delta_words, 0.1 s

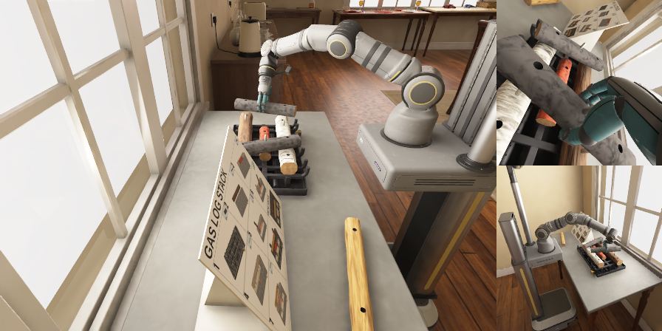R 60 433 1043, -1 100 0, -35 0 -94, 40, tips 13 13 104, 18 65 105, 3 65 105. Base. Camera 1373, 0 56 83, 100 1 0

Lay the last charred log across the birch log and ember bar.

R left 1 down 17 tipaway 0 close 14t502517497i499489498m500494499 B500500500
